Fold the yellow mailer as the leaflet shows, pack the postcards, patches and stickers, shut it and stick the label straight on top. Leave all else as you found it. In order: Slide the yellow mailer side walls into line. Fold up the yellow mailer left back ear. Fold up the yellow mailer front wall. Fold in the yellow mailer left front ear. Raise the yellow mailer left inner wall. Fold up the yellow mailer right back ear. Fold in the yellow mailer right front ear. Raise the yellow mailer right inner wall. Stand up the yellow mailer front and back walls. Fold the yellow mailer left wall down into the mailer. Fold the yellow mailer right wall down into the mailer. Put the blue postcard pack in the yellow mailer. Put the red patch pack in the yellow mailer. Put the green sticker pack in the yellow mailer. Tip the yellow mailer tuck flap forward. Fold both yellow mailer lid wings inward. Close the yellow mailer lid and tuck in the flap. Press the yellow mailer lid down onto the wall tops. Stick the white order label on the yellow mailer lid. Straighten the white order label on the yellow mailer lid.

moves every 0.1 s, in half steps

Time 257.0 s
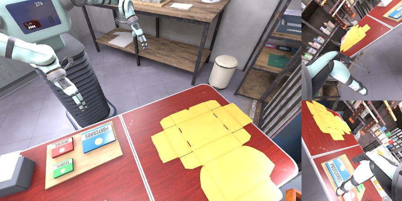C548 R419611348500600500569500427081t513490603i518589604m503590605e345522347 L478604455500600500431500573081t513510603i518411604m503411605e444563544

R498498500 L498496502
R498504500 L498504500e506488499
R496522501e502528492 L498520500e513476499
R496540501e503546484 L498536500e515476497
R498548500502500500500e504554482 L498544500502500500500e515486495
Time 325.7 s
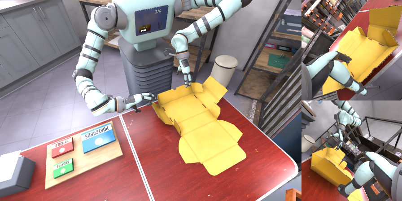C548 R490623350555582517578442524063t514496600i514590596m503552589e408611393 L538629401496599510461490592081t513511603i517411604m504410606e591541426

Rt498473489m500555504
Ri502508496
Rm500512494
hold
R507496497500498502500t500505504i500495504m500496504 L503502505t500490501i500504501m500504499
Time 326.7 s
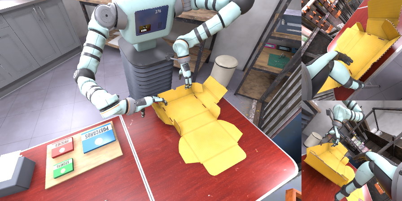C548 R499621343540590517585457529081t513481599i517592602m503592604e416604382 L540638402497599510462490592062t512497604i518423605m504423605e593547426

R536486473493496521500t500504502i500488504m500488502 L505528505t500499500i500501500
R540492476493494521500t500506503i500489502m500490501 L503526503i500501500m500501500
R541498480496494520500t500507504i500491501m500488501 L502526502
R544506487496496520500t500508503i500489500m500488500 L502526502e497520497
R544516493493496521500t500511503i500488500m500488500 L500524500e497520497
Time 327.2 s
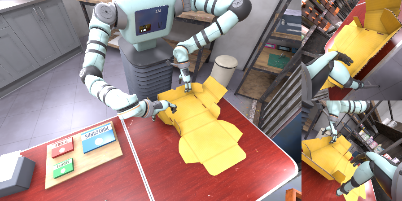C548 R509621337523596515590473535074t512489603i517577606m503576606e430596373 L541645403496599510462490592060t513497604i518425605m504424605e592554425

R545524501494496519500t500510502i500489500m500488500 L500524502e498522498
R545532508494496519500t500512501i500489500m500490500 L500524502
R547536510494496519500t500512500i500495500m500495500 L500520500
R543538511497496516500t500510500i500495500m500497500 L502518500
R532538511497498514500t500509500 L502514502
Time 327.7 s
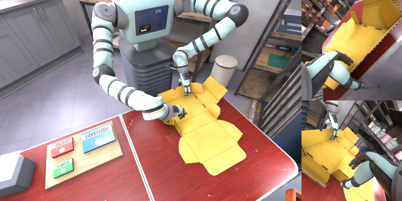C548 R521633338504599511591492540043t513507605i517563606m503563605e445594371 L541652402497599510462490592060t513497604i518425605m504424605e592560425

R523534509496498509500t500510500 L500510502
R513530507497498505500t500501500i500497500m500498500 L498508502
R507526506t501511498i500491498m500495498 L498508502e510522508
R503524503t500503500i501500500m500500499 L500508502e516526514
R502522502t500503500i500503500m500501500 L502508502e510522510
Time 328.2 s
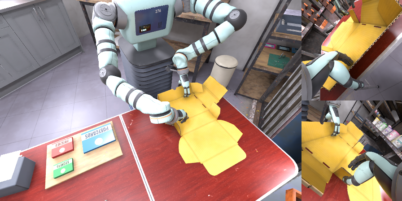C548 R524641339500600510591496541029t513517604i518558605m503560604e451595373 L541655402497600509462490592059t513497604i518425605m504425605e593565426

R499522504 L502510502
R500518502i500502500 L502512502m499500501
R500508500 L502512502i500499501
Li500498501
L501512504
Li500496500m500498501
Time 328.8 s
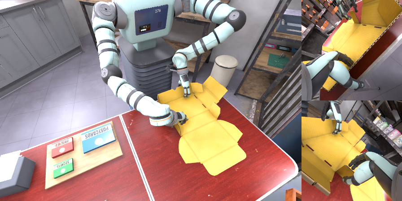C548 R524645340500600510591496541032t513516605i518561605m503561605e453597374 L541655402497600507462492592058t513497604i517427606m503426605e594566427

hold
L501512504506500501500m500497501
R500496498 Li501495500
hold
Li501495500m500497501
Li501494500
Lm500496501
Rt500503500i500499500m500499500 Lt500497500i501498500m500500501
Rt500506500i500495500m500495500 L502512500510500502500t500494500i500503500m500505500
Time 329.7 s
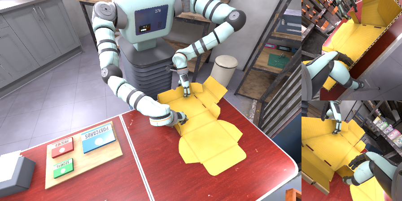C548 R524645339500600509591496541032t513517605i518561605m503561605e453596374 L541655402497600507462492592058t513497604i517426606m503425605e594566427

Rt500506500 L505512497515500505500t500494500
Rt500506500i500495500m500495500 L505510497517500506500t500494500i500505500m500505500
Rt500505500i500495500m500495500 L502510498517500506500t500495500i500505500m500505500
R500496502498500502500t500505500i500495500m500495500 L502512498519500506500t500495500i500505500m500505500
Rt500505500i500495500m500495500 L504510499519500506500t500501500i501505500m500504500
